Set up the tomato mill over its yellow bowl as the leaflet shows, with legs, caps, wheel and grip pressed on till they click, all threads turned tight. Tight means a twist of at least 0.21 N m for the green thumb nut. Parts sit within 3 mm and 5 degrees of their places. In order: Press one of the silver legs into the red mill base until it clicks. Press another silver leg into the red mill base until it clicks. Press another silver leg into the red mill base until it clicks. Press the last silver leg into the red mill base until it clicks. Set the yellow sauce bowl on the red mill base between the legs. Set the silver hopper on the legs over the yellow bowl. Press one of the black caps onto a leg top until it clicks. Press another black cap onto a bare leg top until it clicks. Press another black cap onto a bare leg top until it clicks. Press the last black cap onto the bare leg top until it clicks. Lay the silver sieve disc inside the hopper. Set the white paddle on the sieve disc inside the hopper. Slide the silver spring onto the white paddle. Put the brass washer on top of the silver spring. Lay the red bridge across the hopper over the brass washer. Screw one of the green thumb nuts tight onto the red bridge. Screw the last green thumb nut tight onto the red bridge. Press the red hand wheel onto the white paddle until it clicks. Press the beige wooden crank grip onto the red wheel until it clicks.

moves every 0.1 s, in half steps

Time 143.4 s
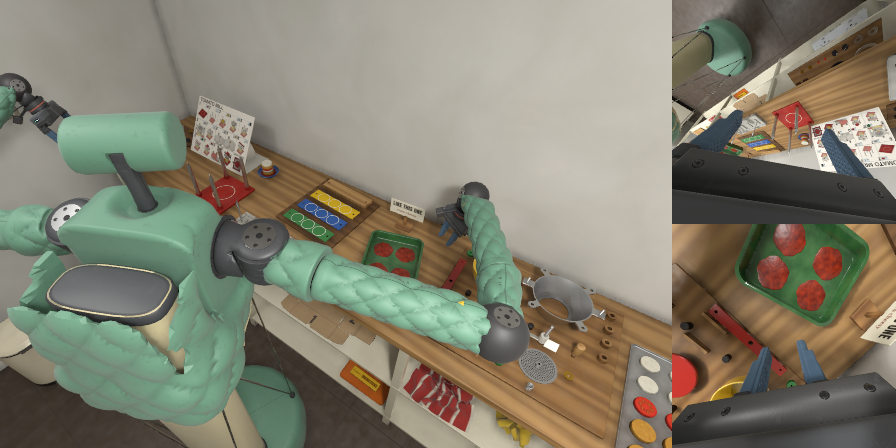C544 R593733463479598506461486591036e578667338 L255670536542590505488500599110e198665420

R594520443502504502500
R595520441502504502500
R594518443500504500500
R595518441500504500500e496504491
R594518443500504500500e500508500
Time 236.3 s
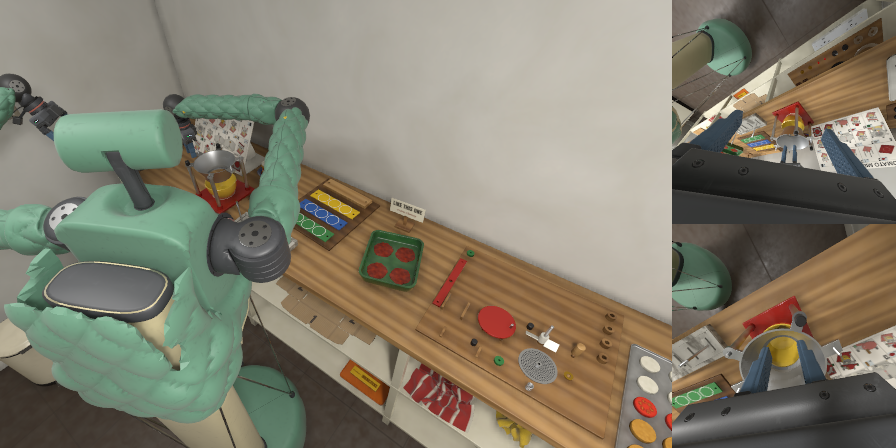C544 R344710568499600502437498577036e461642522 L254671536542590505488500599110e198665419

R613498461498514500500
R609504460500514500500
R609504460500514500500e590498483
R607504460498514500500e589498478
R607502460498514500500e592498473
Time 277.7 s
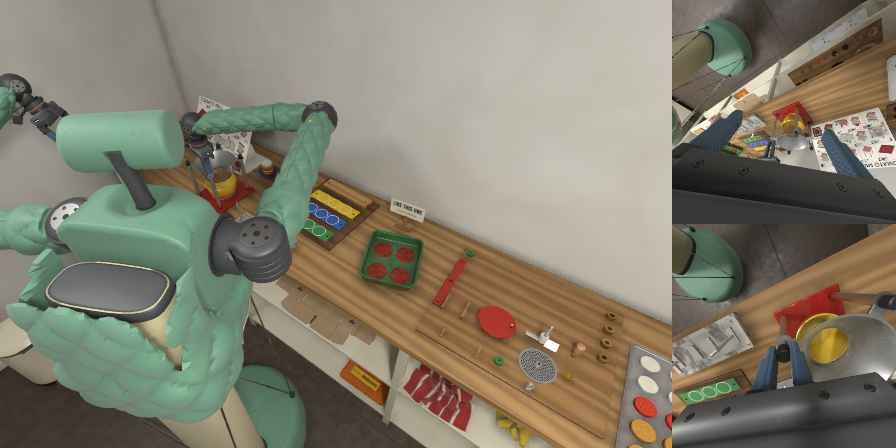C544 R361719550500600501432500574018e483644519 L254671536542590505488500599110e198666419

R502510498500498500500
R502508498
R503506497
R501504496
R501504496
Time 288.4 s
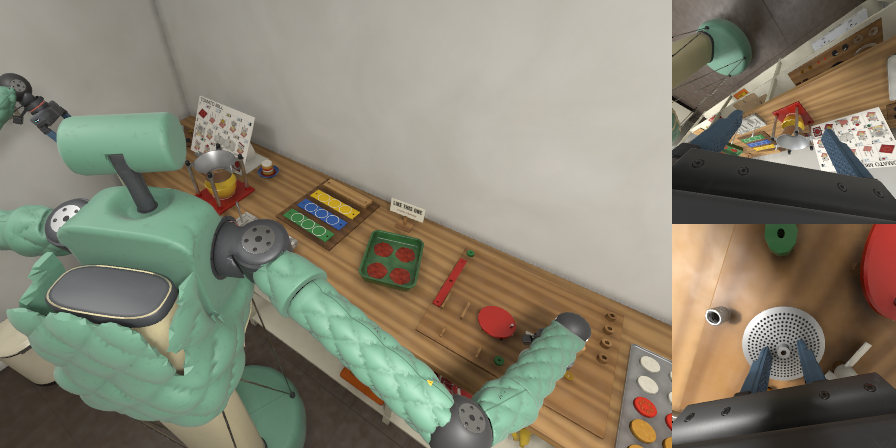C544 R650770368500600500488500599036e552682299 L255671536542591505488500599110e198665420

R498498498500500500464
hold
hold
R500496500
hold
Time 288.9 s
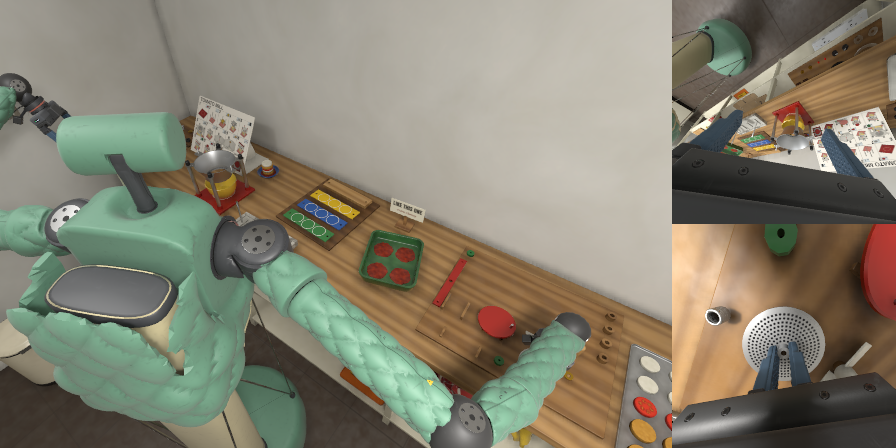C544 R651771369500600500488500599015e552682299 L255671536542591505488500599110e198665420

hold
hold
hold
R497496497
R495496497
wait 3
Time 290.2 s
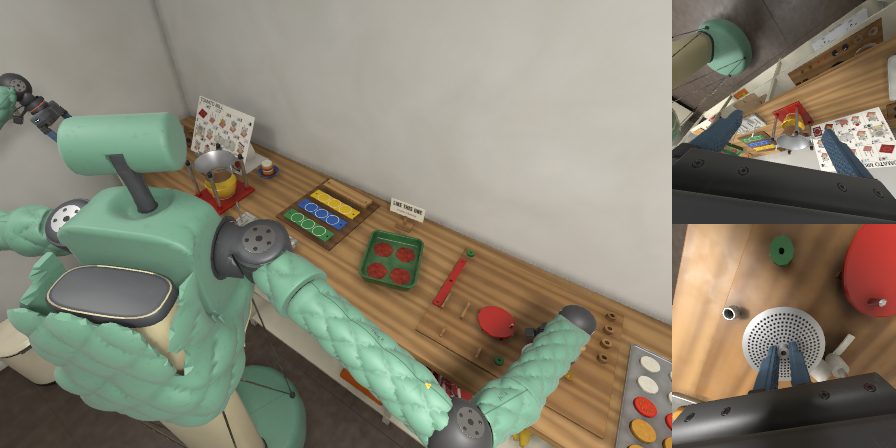C544 R650762369500600500488500599015e550679296 L255670536542591505488500599110e198665420

R450422540500496500500e487478483
R433442555500496500500e489482485
R421460565500496500500e492490490
R417470570500494500500e493492492
R417474572502494502500e498494498
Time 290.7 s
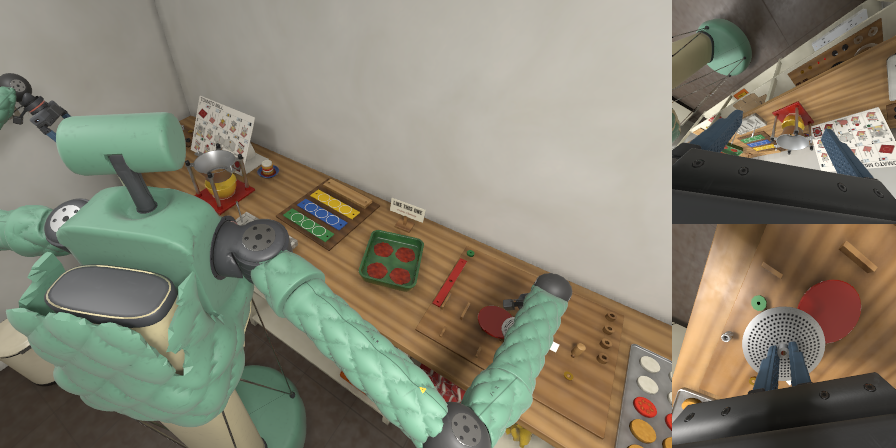C544 R632746384501600500484501599015e547675293 L255671536542591505488500599110e198665420

R417474572502494502500e502492500
R417474570502494502500e505498505
R415474570500494500500e509496508
R415474572500494500500e514496513
R415474572500494502500e517500516
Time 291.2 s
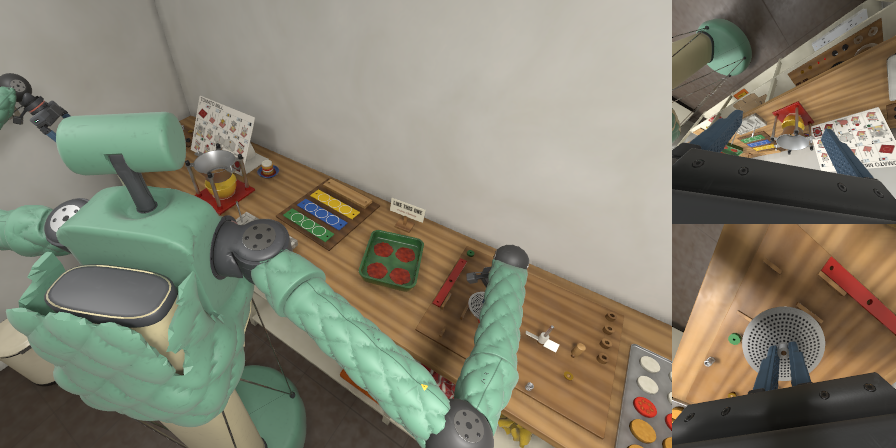C544 R610739403501600500479500598015e549673294 L255671536542591505488500599110e198665420

R417472570502494502500e520498521
R416472568e522496523
R416472568502496500500e526496530
R416474568500494500500e531498535
R416476568500494502500e536498543
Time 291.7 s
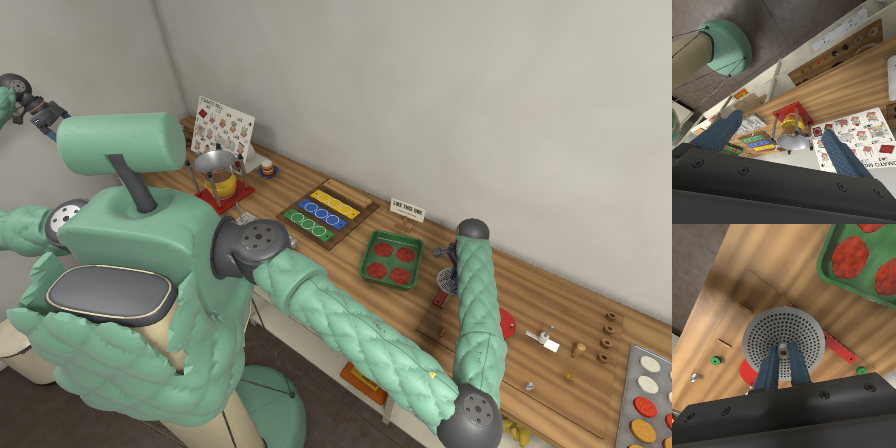C544 R588732422501600500474500597015e555673301 L255671536542591505488500599110e198665420

R413476569500494502500e539498547
R416482566502494500500e538496551
R412484567502494500500e541496556
R414484565500494502500e546492563
R414482565500494502500e548490572
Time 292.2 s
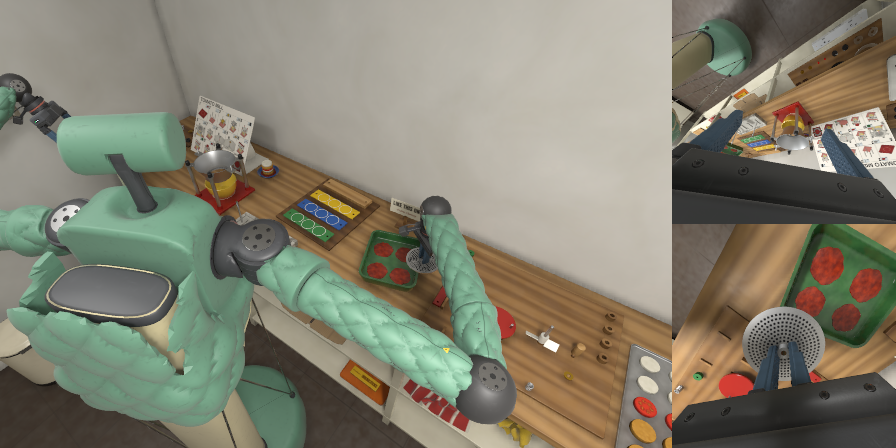C544 R565728440500600500469500595015e565671315 L255671536542591505488500599110e198665420

R412482567500494500500e550490582
R410482566502494500500e548488590
R410482565502494500500e547486596
R413484563500494502500e546488600
R413482563500494502500e543486612
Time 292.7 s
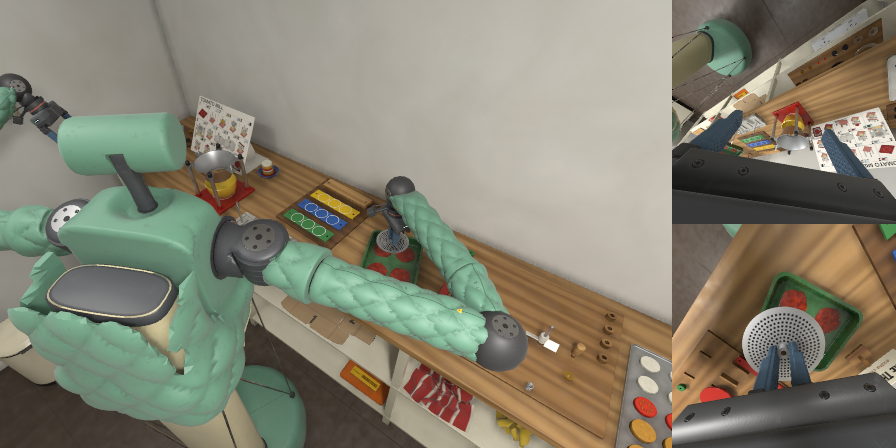C544 R544724457501600500465500594015e578668338 L255671536542591505488500599110e198665420

R412482565e541480621
R413486563502496500500
R413482563502494500500
R411482563500494500500
R411484563500494502500
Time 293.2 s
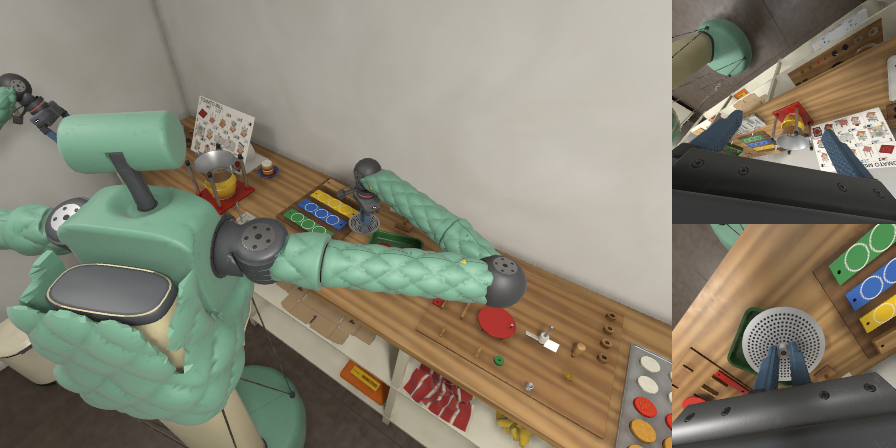C544 R518720476501600500460500592015e587662371 L255671536542591505488500599110e198665420

R411484561502494502500
R411482561502494500500
R412482559500494500500
R411482561500494500500
R411484561502494500500e475472642
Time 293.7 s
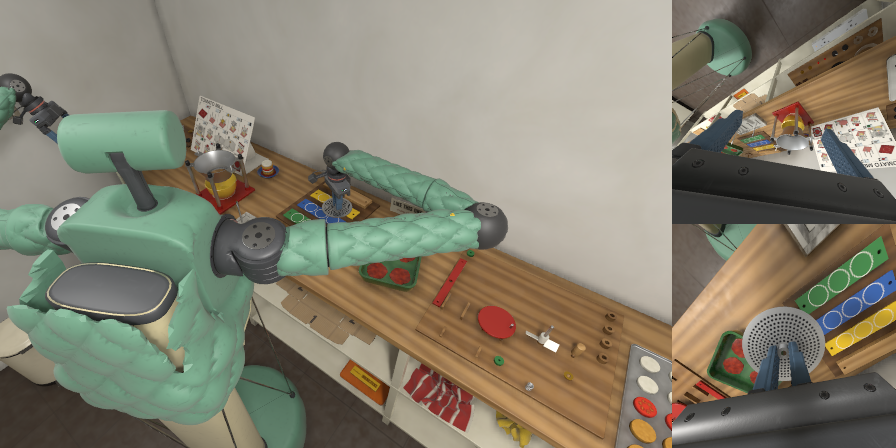C544 R493716493500600500455500589015e586656408 L254671536542590505488500599110e198665419

R411484561502494502500e466468640
R409482560500494502500
R410482558500494500500
R410482558502494500500
R410482558502494502500e441478622
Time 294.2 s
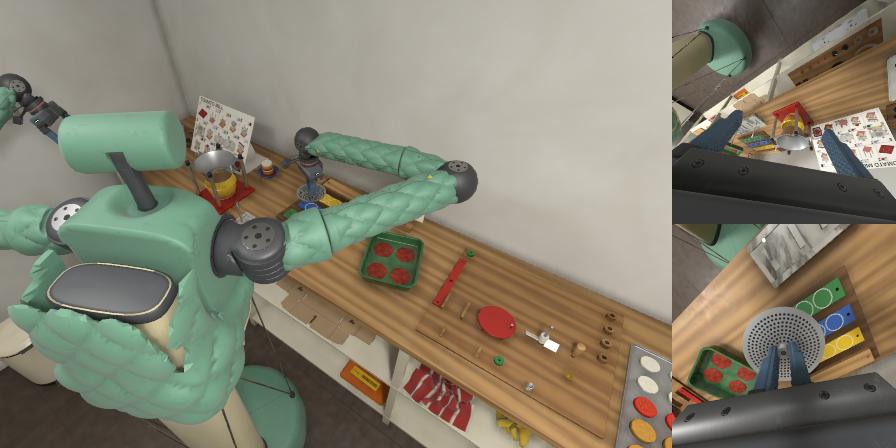C544 R469712510501600500450500587015e576649443 L254671536542590505488500599110e198666419

R409482560502494502500e433478621
R409482560502496500500e430480616
R410482558500496500500e425484611
R408482558500494500500e424488604
R408482558502494500500e419492599
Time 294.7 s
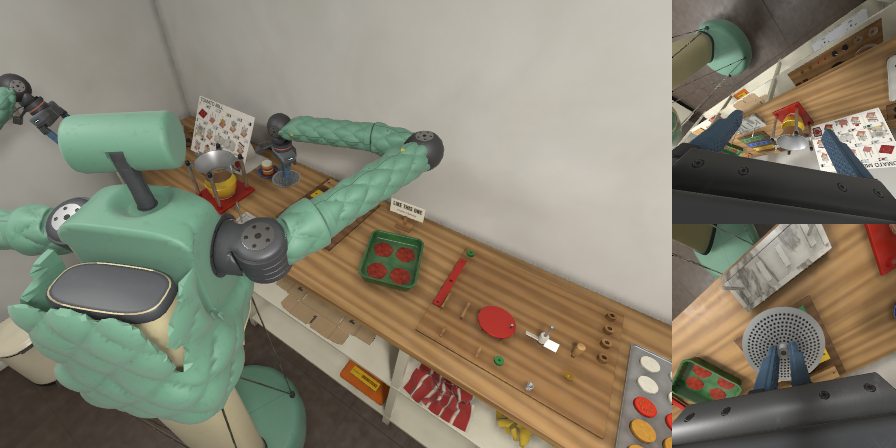C544 R444708527500600499446501584015e558644472 L254671536542590505488500599110e198666419

R411486554502494500500e417490591
R409490554e414492588
R408492556502494502500e410496583
R408492556502494502500
R406492555500494500500
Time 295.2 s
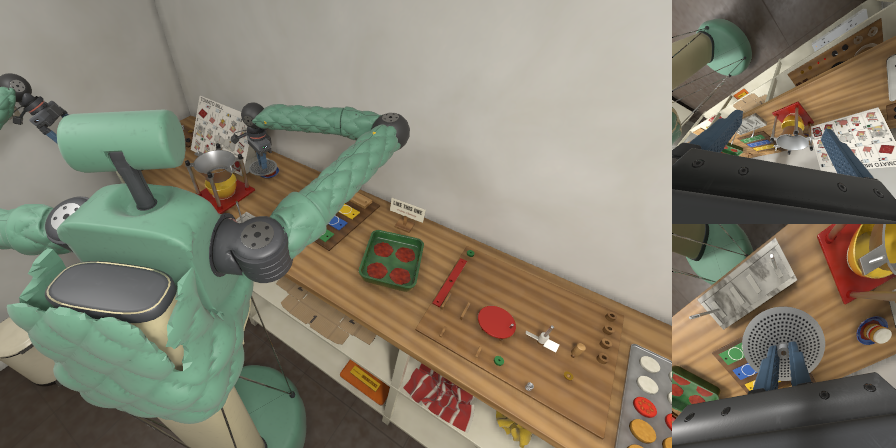C544 R419706542500600500442500581015e536641493 L254671536542590505488500599110e198665419

R407492553500494500500
R404492555502494500500
R409494554502494500500e399500558
R409494552502494500500e394500555
R407492552502494500500e393506551
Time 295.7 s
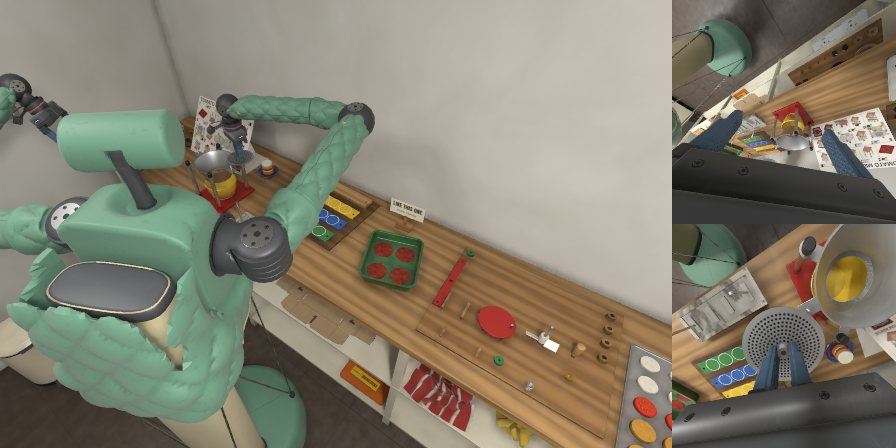C544 R396705556500600499438501578015e510640509 L254671536542590505488500599110e198665419

R409492552502496500500e392510546
R407492553502496500500e386512543
R407494553502494502500e383510538
R409500552502494502500
R420522546502496500500
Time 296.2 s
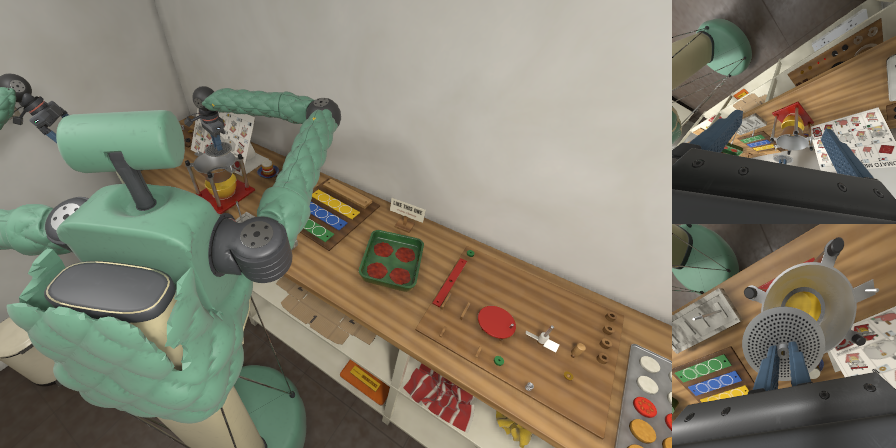C544 R370704571500600500434500575015e484641519 L254671536542590505488500599110e198666419

R433552537502496500500
R465580521
R490596506
R504590499
R505576497500500500500
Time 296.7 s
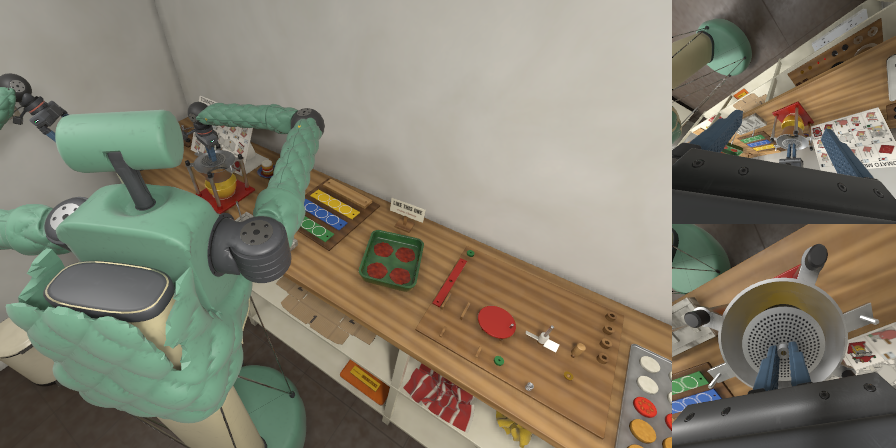C544 R358725578500600500432500574015e472653522 L255671536542591505488500599110e198666419

R505550497
R501530496
R500510498
hold
hold
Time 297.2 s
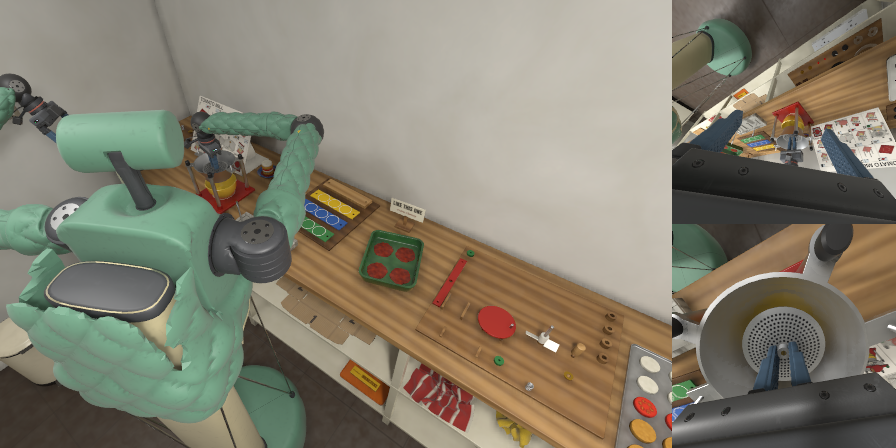C544 R358733578500600500432500574015e471658523 L254671536542590505488500599110e198666419

hold
hold
hold
R505498497
R507498497
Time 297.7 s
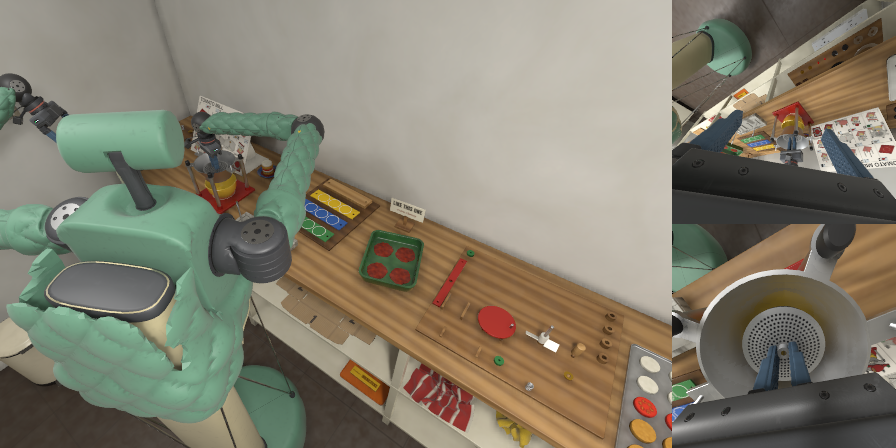C544 R359733578500600500432500574015e472658523 L254671536542590505488500599110e198666419

hold
hold
hold
R503508497
R503520497
R502528498
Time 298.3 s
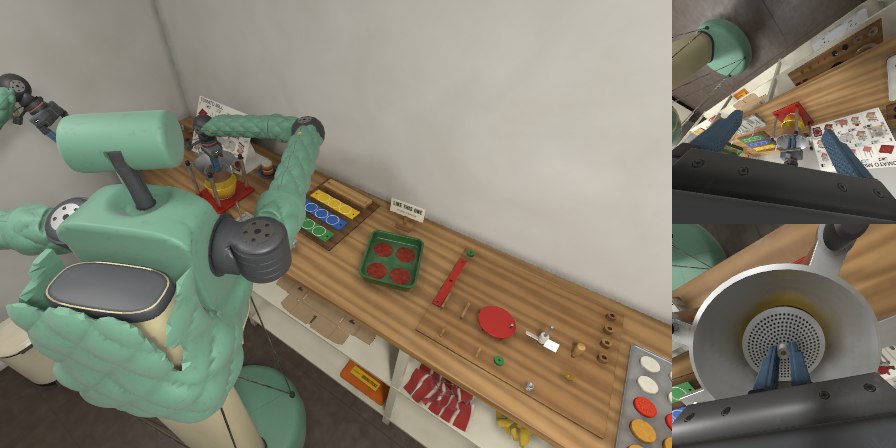C544 R359737578500600500432500574015e472659523 L254671536542590505488500599110e198666419

R502528500
R502526498
R503518497
R503508497
hold
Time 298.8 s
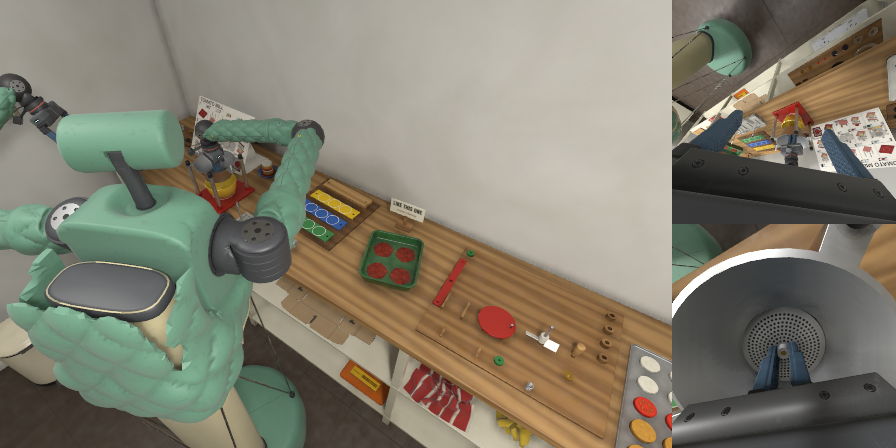C544 R359742578500600500432500574015e472663523 L254671536542590505488500599110e198666419

hold
R500498498500500500521
hold
hold
R503498497
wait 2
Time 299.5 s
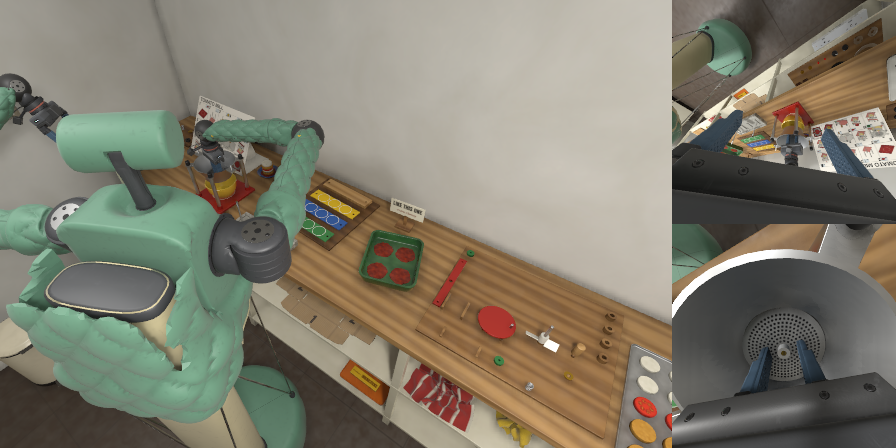C544 R359742578500600500432500574036e472663523 L254671536542590505488500599110e198666419

hold
R502484498
R502466498
R501438496
R501418496
R507400495
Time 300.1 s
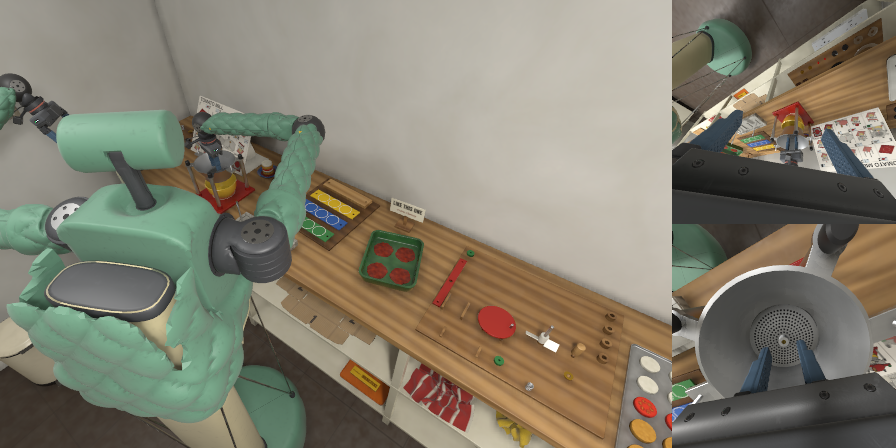C544 R359731578500600500432500574036e473657522 L254671536542590505488500599110e198666419

R517398489500500500496e503448497
R545416471500502500500
R574450451500504500500
R592474442500506500500
R597484439500506500500
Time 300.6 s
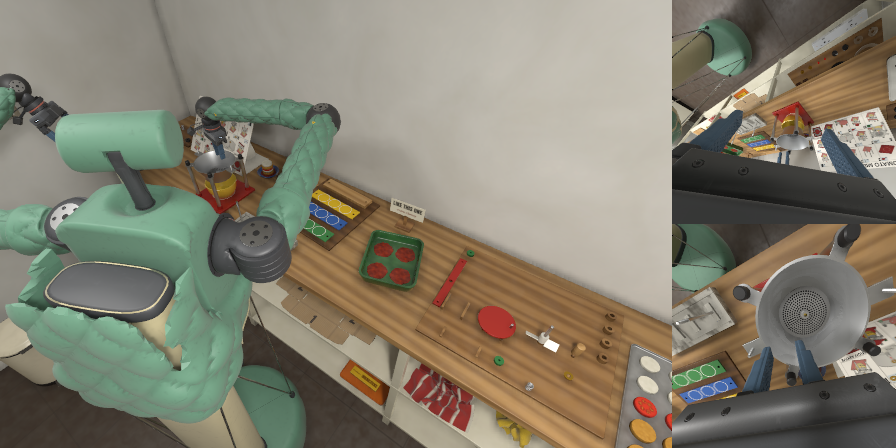C544 R373714570500600501434499575032e489646518 L254671536542590505488500599110e198666419

R597494439498506500500
R595498439498506500500
R594500436498506500500
R596500437500506500500e589500458
R597500437500504500500e588500453
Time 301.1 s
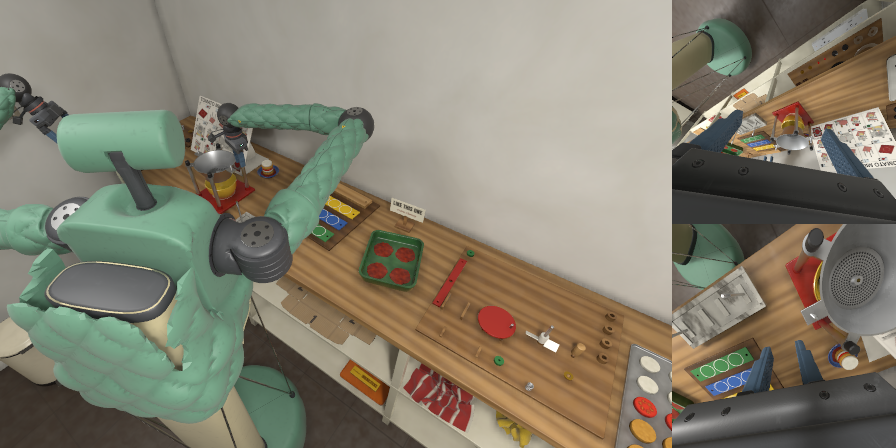C544 R395713556500600500438500578032e515644507 L254671536542590505488500599110e198666419

R599500438498506500500e584502451
R597502437498506500500e581506448
R597502439498506500500e580504444
R595500439500506500500
R597500437500506500500
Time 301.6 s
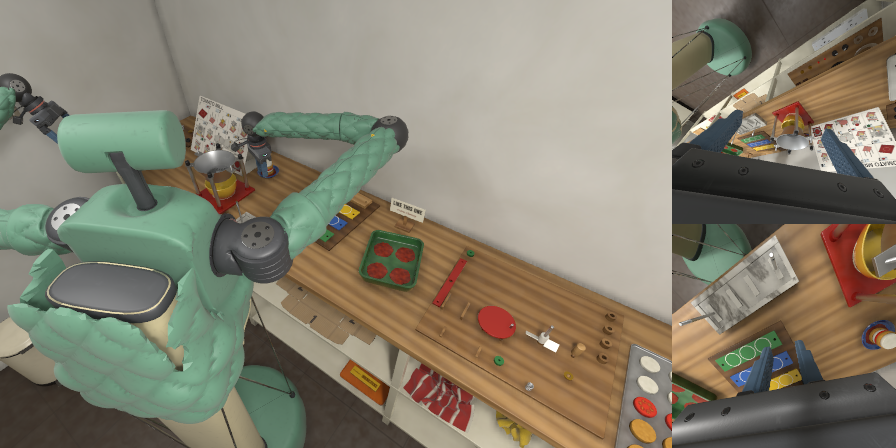C544 R423714538500600501443499582032e540644490 L255671536542590505488500599110e198666419

R598502435498506500500
R595504439498506500500e573510426
R597504439e571506419
R597504437500506500500e568508412
R597506437500506500500
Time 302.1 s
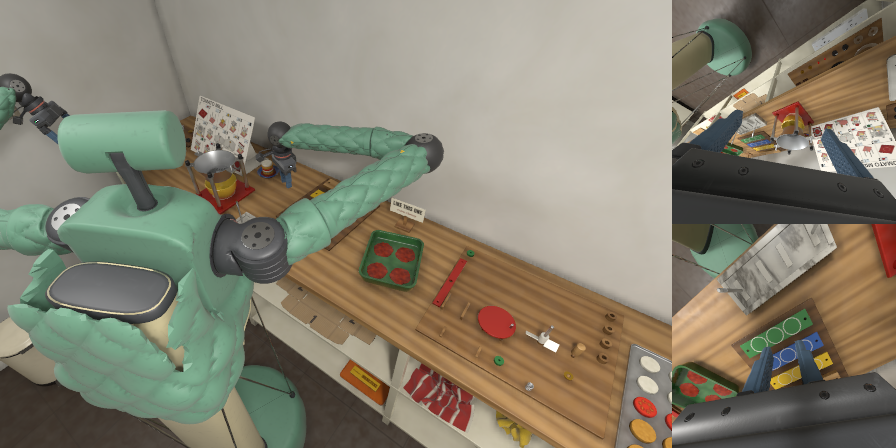C544 R446715524499600500446499584032e562646467 L254671536542590505488500599110e198666419

R595504439500506500500
R595504439498506498500
R597506439498506498500e553516397
R595506441500506500500e548512390
R595506439500506500500e546514381
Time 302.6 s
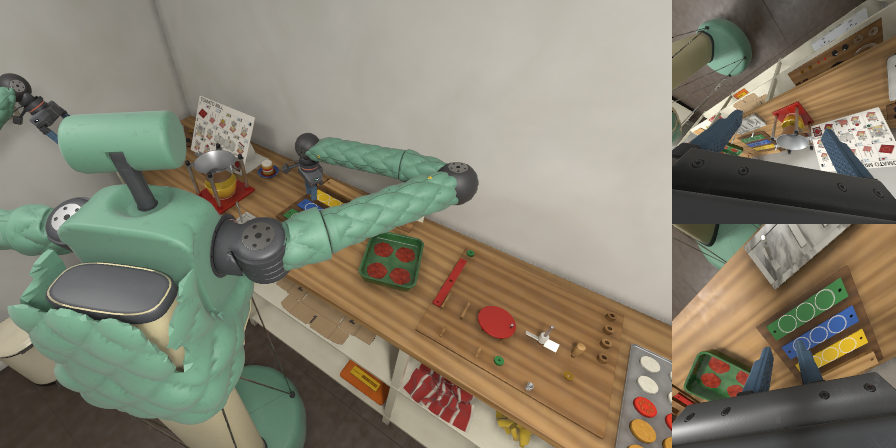C544 R474717506500600501452499587032e579651436 L254671536542590505488500599110e198665419

R597506437500506500500
R596506437498506500500
R597506437498506500500
R595506441500504500500
R597506439500506498500
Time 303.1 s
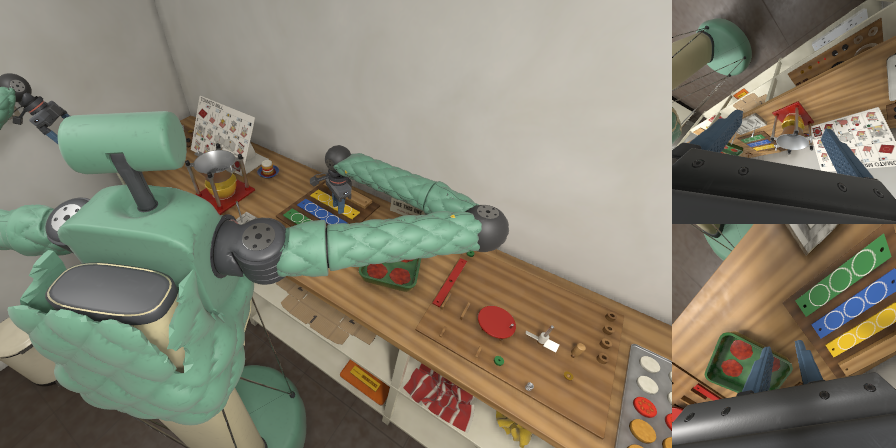C544 R499719490499600500456499590032e587658399 L255671536542590505488500599110e198666419

R595506439500506498500
R597506437500506500500
R595506439500506500500
R595506439498506500500
R595506441498506500500e479522389
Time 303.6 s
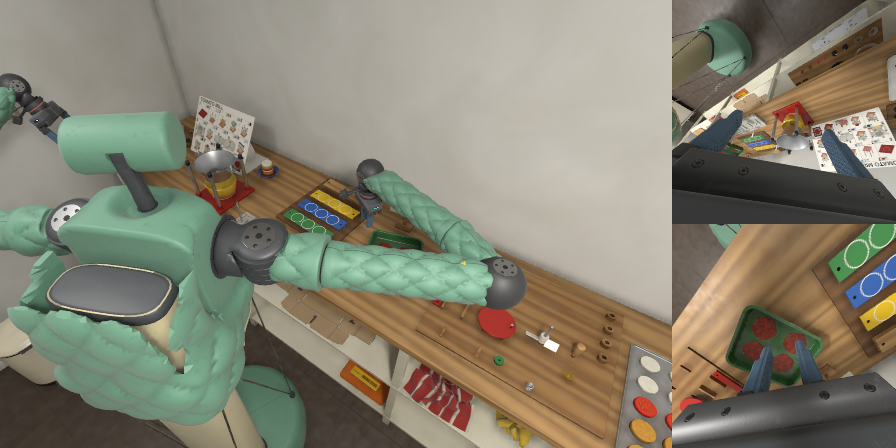C544 R524721474499600500461500592032e585663363 L254671535542590505488500599110e198665420

R595506441e474526392
R595506441500504498500e469528395
R597506437500506498500e466520403 Le501494506
R595508439500506500500e466514413
R593508438500506500500e464516419
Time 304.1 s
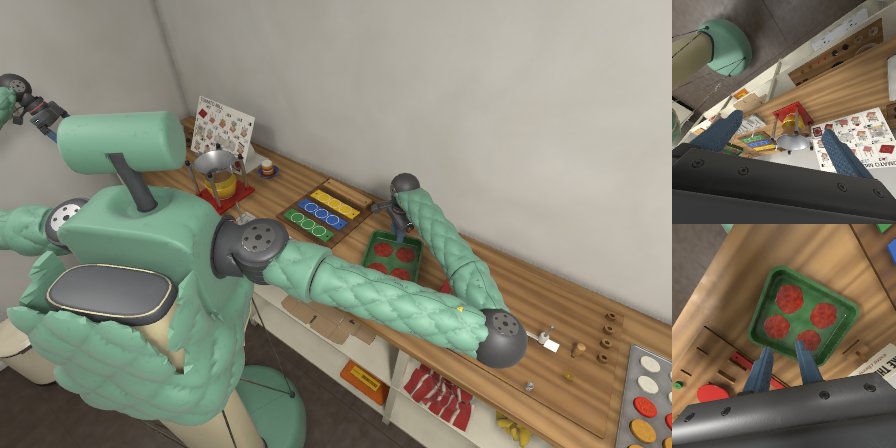C544 R549723458499600500465500594032e576670335 L255671535542590505488500599110e198665420

R597504439500506498500e463514425
R595506439500506498500e464512437
R597506437498506500500e468506442
R595506439498506500500e470504449
R595506439500506498500e470506457
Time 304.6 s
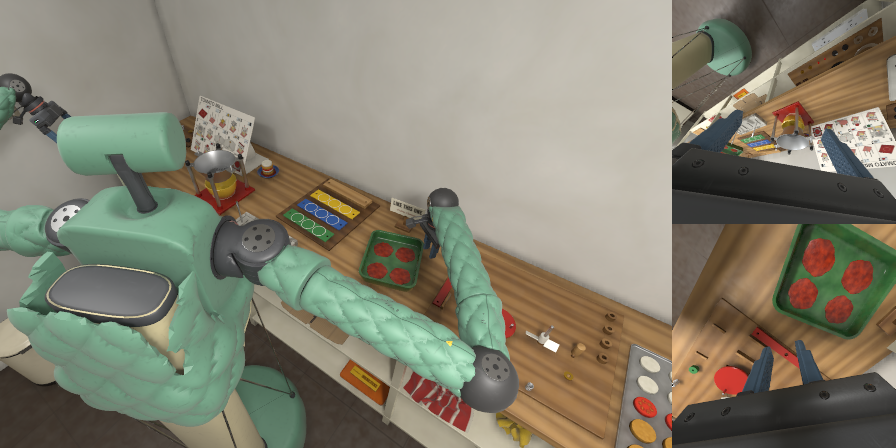C544 R575725442499600500471500596032e566673316 L255671536542590505488500599110e198665420

R595508439500506498500e472506459
R593512438e477502466
R595516439500506500500e480500471
R593516440500508500500e484504480
R595516439500506498500e485504483
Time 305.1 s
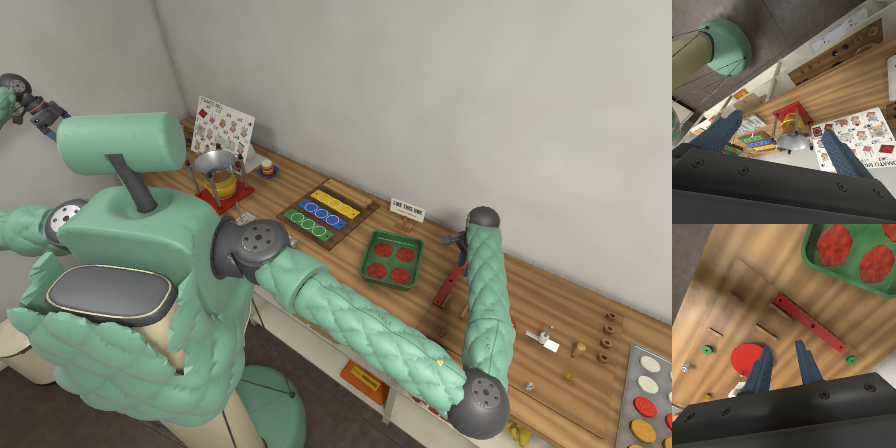C544 R598728427499600500475500597032e560674307 L255671536542590505488500599110e198665420

R592516442500504498500e489502485
R593516440500506498500e493502492
R595516439500506500500e495504495
R591516440500506500500e500500500
R593518438500506498500e502502502
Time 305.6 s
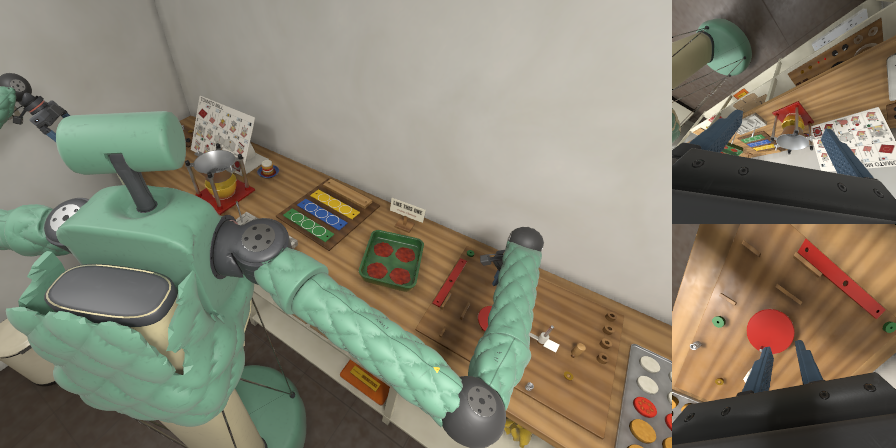C544 R625734410499600500481499598032e558675304 L255671536542590505488500599110e198665420

R593518440498506498500e507500508
R592514442500506498500e508498510
R593516440500506498500e511502515
R588514443500506498500e513500517
R578512449e518500522
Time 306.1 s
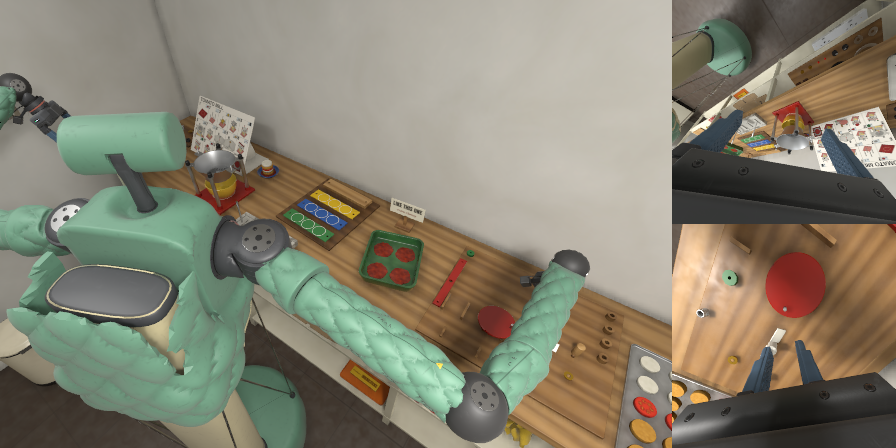C544 R647738396500600501486499599032e560675307 L255670536542591505488500599110e198665420

R562510460498504500500e514498519
R541506472e509502514
R525502481e506500510
R510498490500500498500
hold
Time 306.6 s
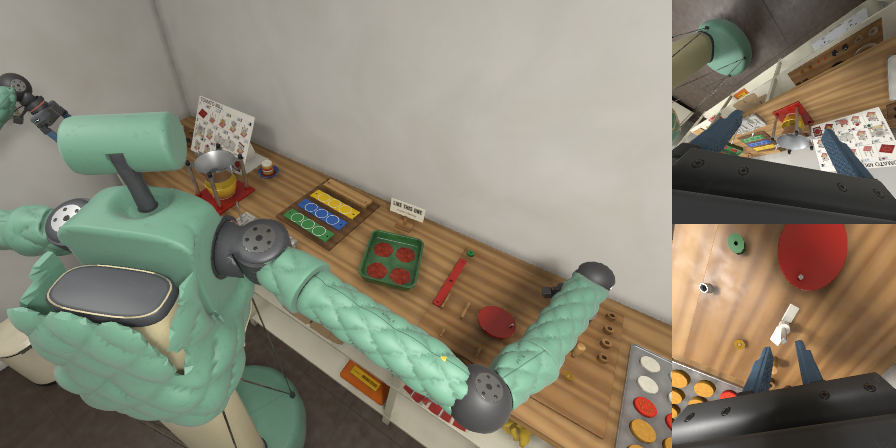C544 R660741388499600500488500599032e562675310 L255670536542591505488500599110e198665420

hold
hold
hold
hold
R496496499
R494496501
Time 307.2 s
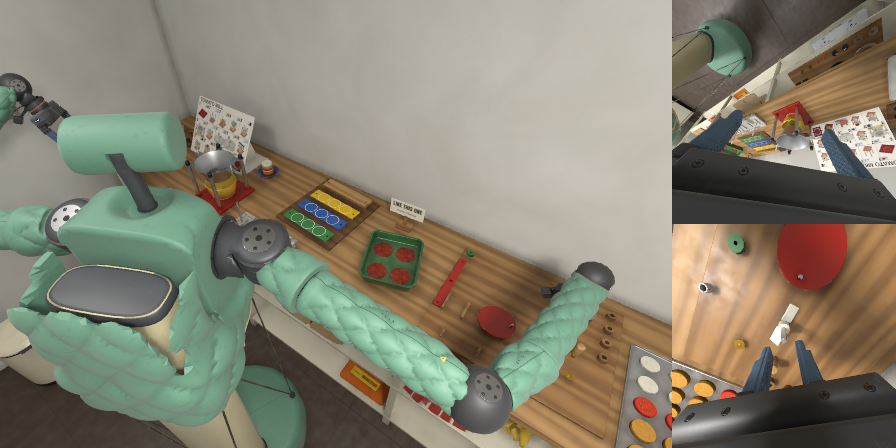C544 R660741388500600500488500599032e562675310 L255670536542591505488500599110e198665420

hold
hold
R498498498
R498508498
R498518498
R498528500
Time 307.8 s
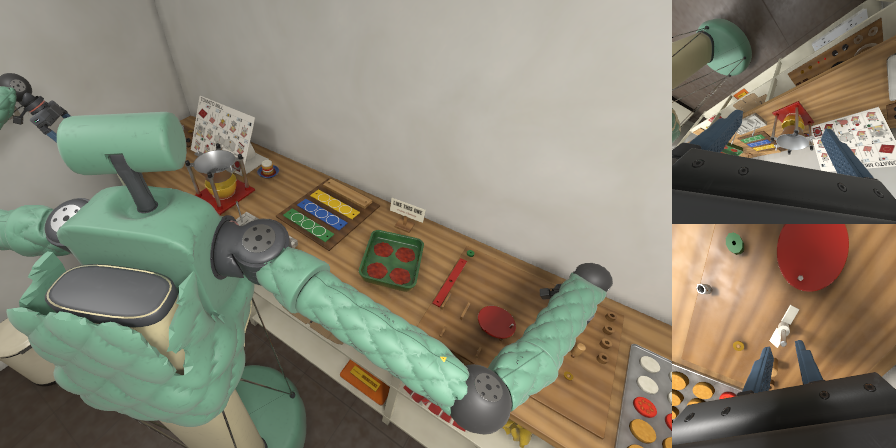C544 R660743388500600500488500599032e562675310 L255671536542591505488500599110e198665420

R498536500e505510507
R498540498e501512504
R498536498e505510507
R498526498
R498514500
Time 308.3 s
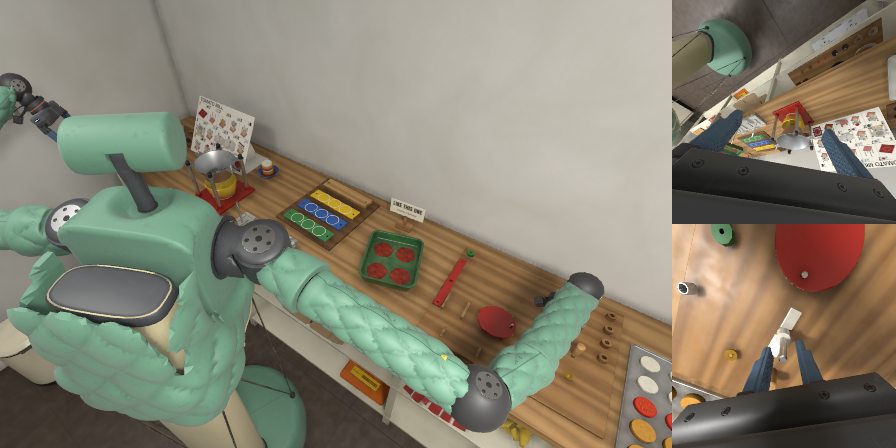C544 R660753388500600500488500599032e562677311 L255670536542591505488500599110e198665420

R497504497
R497498497
R498496498500502500468
hold
hold
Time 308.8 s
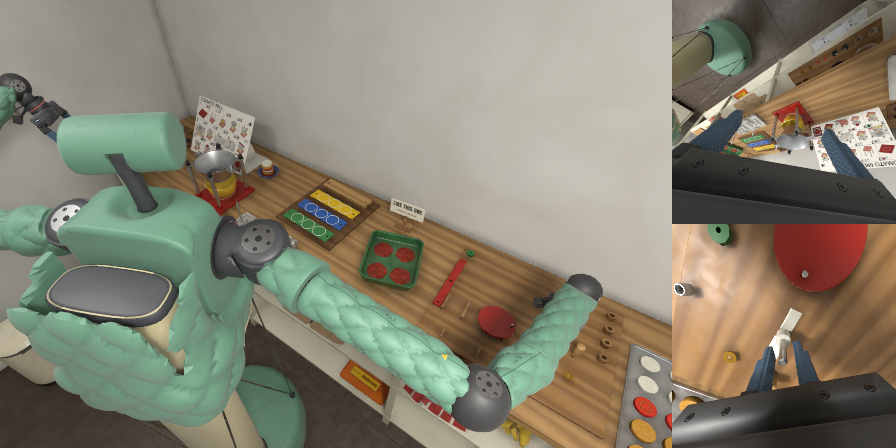C544 R660754388500600500489500599026e563677311 L255670536542591505488500599110e198665420

hold
hold
hold
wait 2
R498482498
R496464499
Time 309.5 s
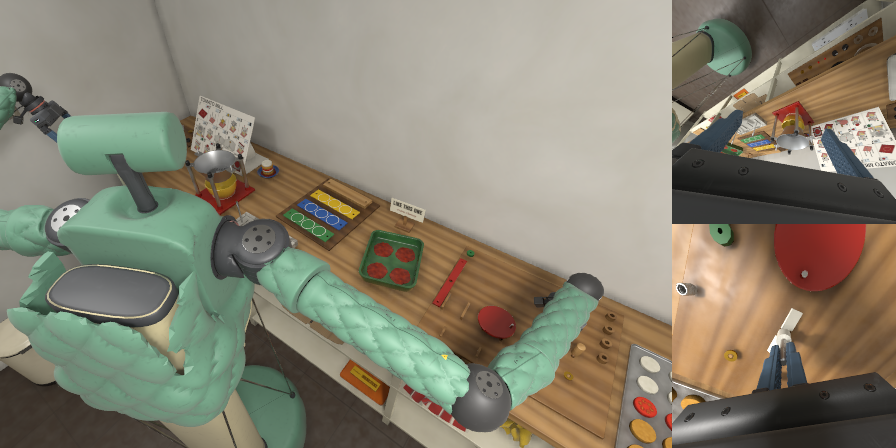C544 R660752388500600500489500599009e563677311 L255670536542591505488500599110e198665420

R491440502e494494490
R484424509e494494490
R458426524e491490486
R430436542e488488481
R411454550e484494478
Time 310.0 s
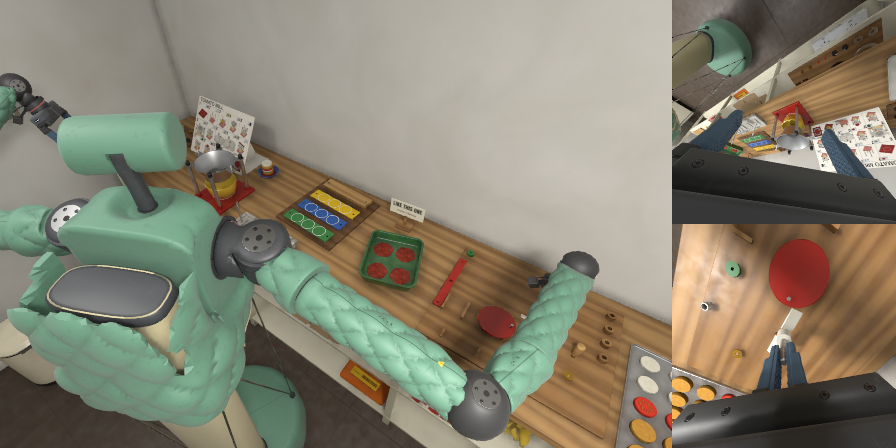C544 R649736395500600500489500599009e560675307 L255671535542591505488500599110e198665420

R406464555e487498483
R405472559e490500488
R403476559e493504492
R403476559e497498495
R401478559e500498500
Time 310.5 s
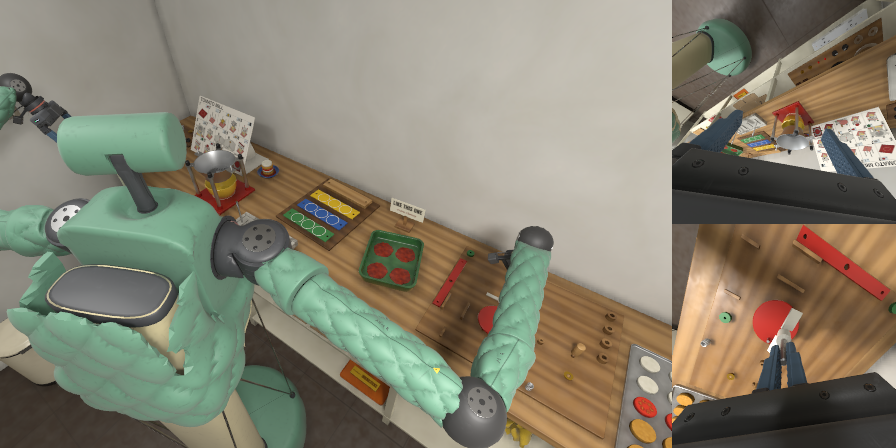C544 R627730409501600500489500599009e557674304 L255671536542591505488500599110e198665420

R404478557e505502507
R403476559e508496510
R405480559e512496513
R403478559e516502522
R406478557e518498522
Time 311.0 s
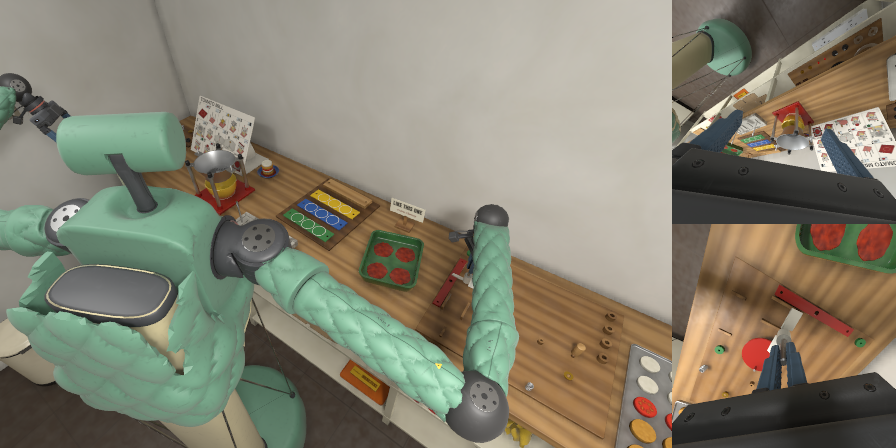C544 R599724426500600500489500599009e559674306 L255671536542591505488500599110e198665420

R406478557e522494529
R406478557e525496534
R408478556e528496541
R405480559e533494548
R403482559e535494555
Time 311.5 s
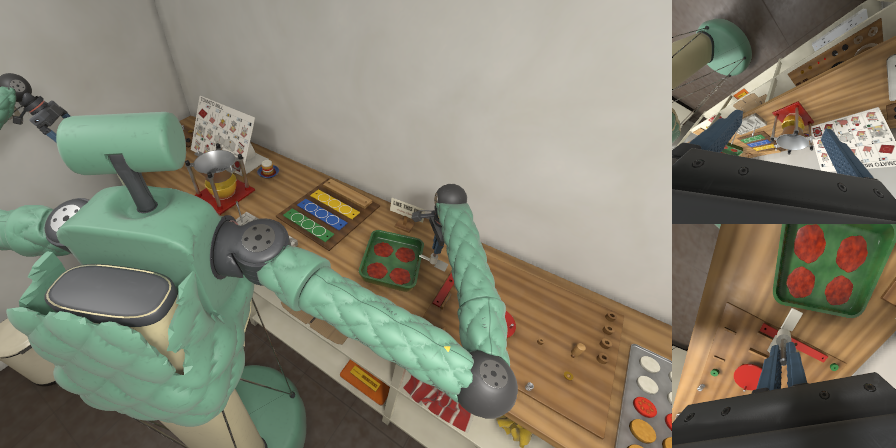C544 R577719441500600500489500599009e566673316 L255671536542591505488500599110e198665420

R406482555e536490561
R408482556e538486570
R406482557e540484578
R406482557e541484587
R406482557e540484590
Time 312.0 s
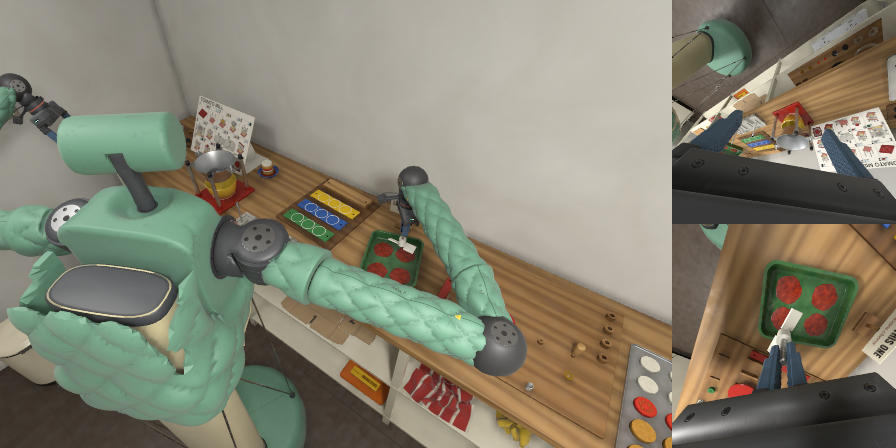C544 R552715456500600500489500599009e576669333 L255671536542591505488500599110e198665420

R403482559e540484599
R406482557e538478608 Le501502504
R406482557e537472614
R406482557e531474623
R408480558
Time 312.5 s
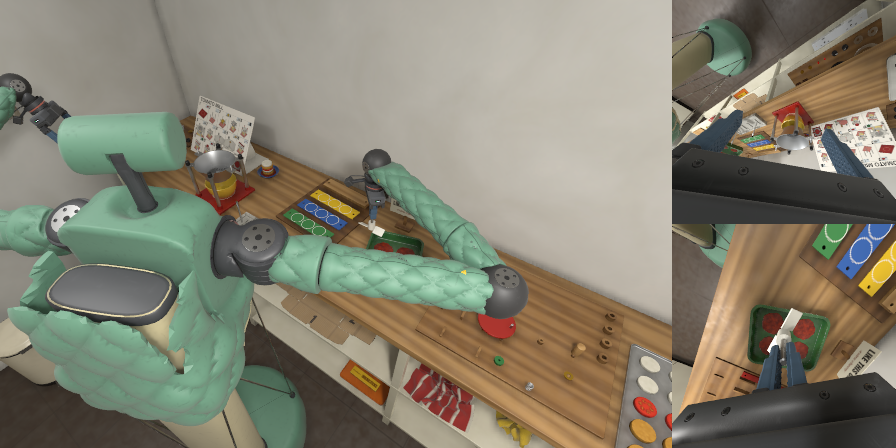C544 R526710472500600500489500599009e585664361 L255671536542590505488500599110e198666420

R406480555
R409482554
R408482556e503466640
R408482556
R408480556
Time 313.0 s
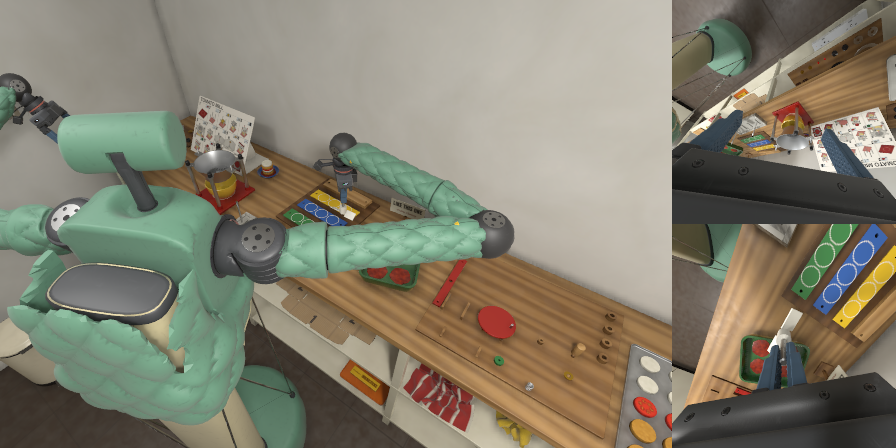C544 R499706490500600500489500599009e588655397 L254671536542590505488500599110e198666420

R406484555
R406482557e471466643
R408482558
R408480556
R408480556
